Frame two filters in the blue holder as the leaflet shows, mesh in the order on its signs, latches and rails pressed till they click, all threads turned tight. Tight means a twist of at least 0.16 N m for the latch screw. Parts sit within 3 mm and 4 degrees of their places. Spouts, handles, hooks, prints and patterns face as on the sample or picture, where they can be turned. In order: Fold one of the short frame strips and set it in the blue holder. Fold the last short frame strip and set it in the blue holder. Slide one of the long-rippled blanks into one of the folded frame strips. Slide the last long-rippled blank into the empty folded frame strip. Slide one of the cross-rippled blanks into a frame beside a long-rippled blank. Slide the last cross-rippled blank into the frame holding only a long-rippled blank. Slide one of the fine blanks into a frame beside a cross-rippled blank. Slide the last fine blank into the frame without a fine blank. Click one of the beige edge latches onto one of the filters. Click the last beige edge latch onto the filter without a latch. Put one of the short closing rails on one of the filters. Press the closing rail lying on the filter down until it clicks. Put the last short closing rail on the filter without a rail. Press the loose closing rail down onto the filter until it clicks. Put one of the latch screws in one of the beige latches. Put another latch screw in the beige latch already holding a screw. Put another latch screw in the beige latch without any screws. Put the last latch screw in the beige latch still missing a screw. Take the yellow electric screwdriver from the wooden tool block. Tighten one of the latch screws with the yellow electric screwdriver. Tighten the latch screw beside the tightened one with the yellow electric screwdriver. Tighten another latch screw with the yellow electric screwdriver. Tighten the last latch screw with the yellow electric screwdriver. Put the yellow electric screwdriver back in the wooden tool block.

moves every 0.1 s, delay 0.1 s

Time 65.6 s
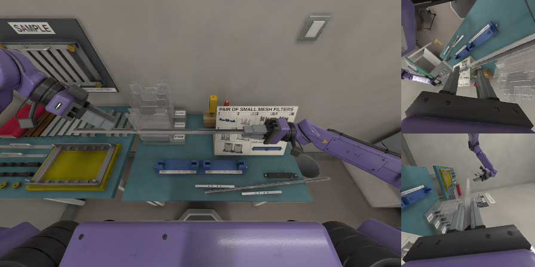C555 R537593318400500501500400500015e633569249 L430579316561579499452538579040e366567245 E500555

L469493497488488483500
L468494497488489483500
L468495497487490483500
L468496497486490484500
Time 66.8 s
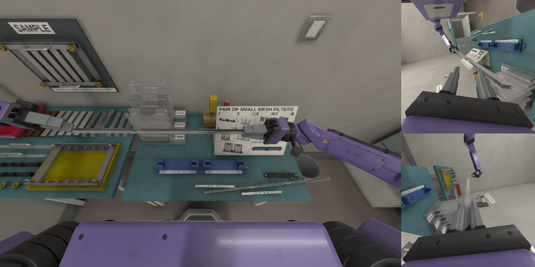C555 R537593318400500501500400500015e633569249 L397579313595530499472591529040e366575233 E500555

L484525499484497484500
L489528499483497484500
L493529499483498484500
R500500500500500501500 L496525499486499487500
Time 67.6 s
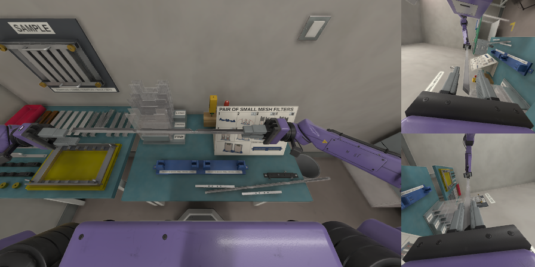C555 R537593318400500501500400500015e633569249 L391593312600501499499600500040e366575236 E500555

hold
L512499510
L524499519
L530499523500500500500
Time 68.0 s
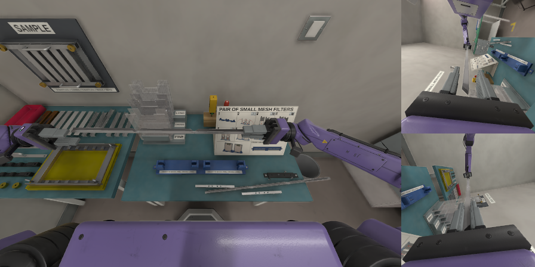C555 R537593318400500501500400500015e634569249 L393593314600500499500600500040e366574238 E500555

R501500500 L527500519
L517500511
L508500505
hold
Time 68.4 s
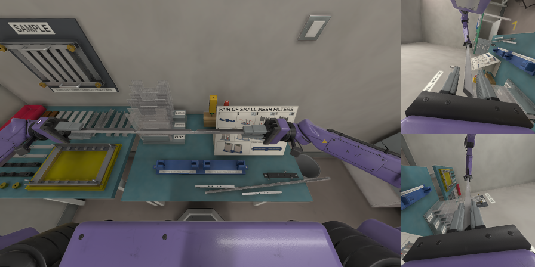C555 R537593318400500501500400500015e633569249 L401593319600500498500600500040e366573241 E500555

hold
hold
L500500500500500500460
hold
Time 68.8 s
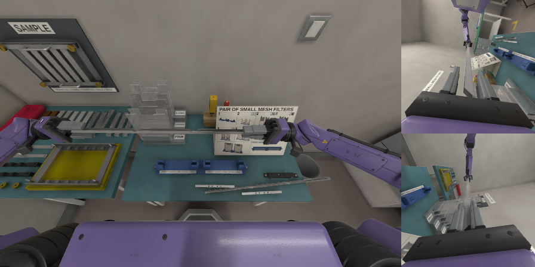C555 R537593318400500501500400500015e633569249 L402593320600500499500600500038e366573241 E500555

hold
hold
hold
hold
R499499500500500492500 L502499500500500508500
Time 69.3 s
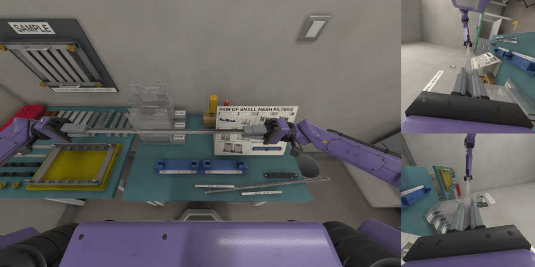C555 R537593318400500501500400500015e633569249 L401593320600500499500600500015e366573241 E500555

R497498500500500485500 L503498500500500516500
R495498500500500477500 L506498500500500524500
R492498500500500474500 L508499499500500528500
R488499500500500474500 L512500499500500528500
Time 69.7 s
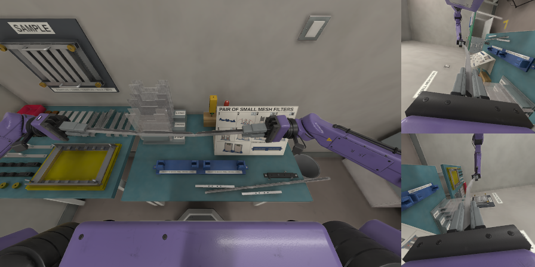C555 R536592318402519501481402501015e634568247 L403592320598518499482598500015e366573239 E500555

R486500501500500474500 L514501500500500528500
R483500501500500475500 L516503500500500527500
R481501501500500475500 L519503500500501527500
R478503500500499476500 L521504500500501527500
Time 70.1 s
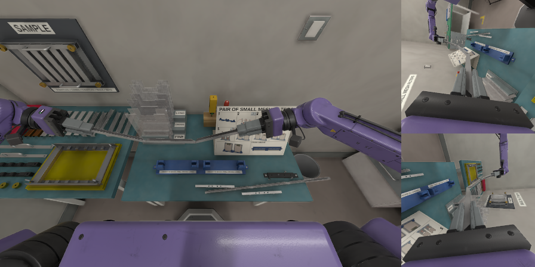C555 R532592319410544501456410501015e633563250 L407592320590543500457590500015e366574237 E500555

R477504500500499476500 L523505500500501527500
R475506500500499476500 L525508499500501526500
R473508500500499476500 L527509499501501525500
R471510500500499476500 L528511499501501525500
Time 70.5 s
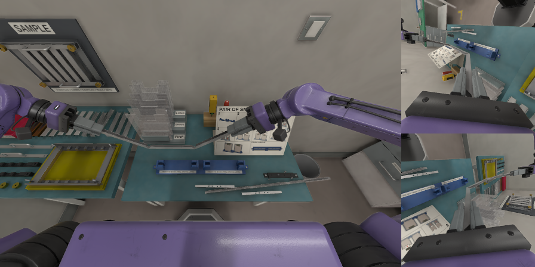C555 R525594319426568500432426502015e627548260 L414594320574567500433574500015e366573238 E500555

R469512500500499476500 L530512500500501525500
R468514500500499476500 L531514500500501525500
R467516500501500476500 L533516500500501525500
R466518500501500476500 L533519499500501525500
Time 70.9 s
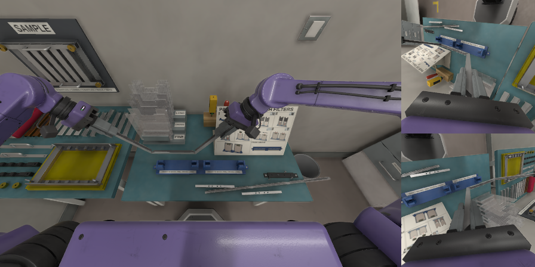C555 R514599319452588499412452502015e605525273 L425598320549587500413549500015e366569244 E500555

R465520500501500476500 L534521499500501525500e506485537
R465523500501499477500 L535524499500501525500e510482542
R465526501501499476500 L536526499500501525500e515482549
R464529501500499476500 L536528499500501525500
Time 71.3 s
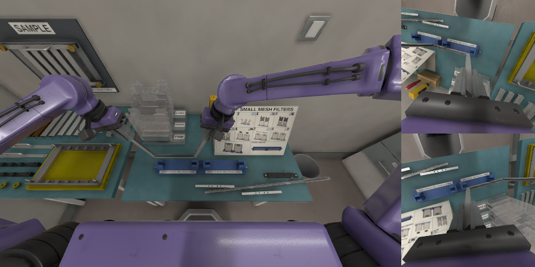C555 R504605319475597499403475502015e585516279 L435605320526597500403526500015e368565253 E500555

R465530500500499477500e418504515 L534530499500501523500
R475528499501499484500 L524528499500501517500
R487524499 L513525499
R496515499 L505516499
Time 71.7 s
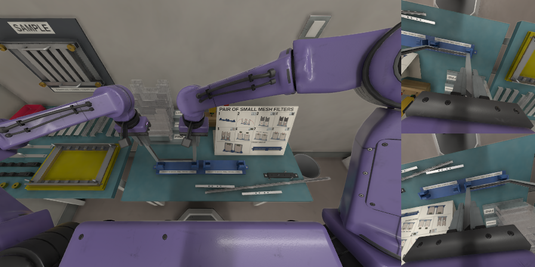C555 R494615319499600499400499501015e559516284 L446614319502600500400502500015e375558270 E500555

hold
hold
hold
L500500500
hold
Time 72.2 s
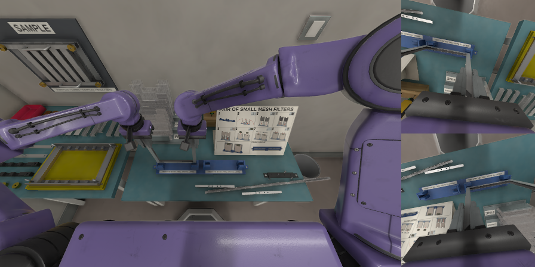C555 R493618319499600499400500501015e555517286 L446618319501600501400501501015e376559272 E500555

R500501501 L500502500
R500506501500500500500 L500507500
R499513501 L500514501
R499520501 L500521501
R499527501 L500528500500500501500
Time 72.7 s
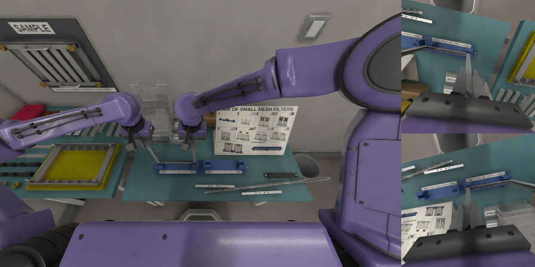C555 R493620319499600499400499501015e554518287 L446619320501600500400501501015e376559273 E500555

R499534500 L501534500
R499533500500500499500e487515512 L502534499e503512507
R499527500 L502528500500500501500e503511507
R499517500 L502518500
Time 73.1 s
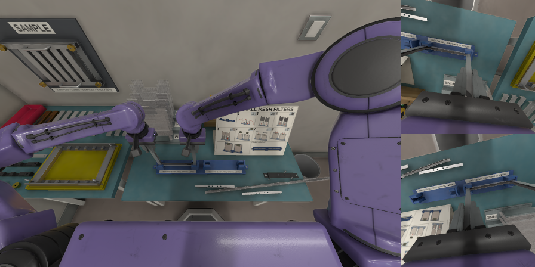C555 R493630319500600499400500501015e550522290 L446630320501600501400501501015e376562274 E500555

L501510500500500501500
hold
hold
hold
